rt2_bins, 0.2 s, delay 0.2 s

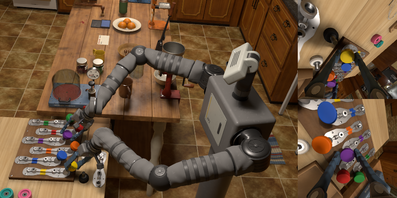R 734 -280 22, 56 -12 -82, 73 -40 56, 46. L 722 -77 21, 56 -12 -82, 80 32 50, 46. Camera 712 994 1346, -22 -73 -65, -97 21 9

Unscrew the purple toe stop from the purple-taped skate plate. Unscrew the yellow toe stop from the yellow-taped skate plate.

0 129 128 128 177 127 55 139 128 128 128 178 128 55 129
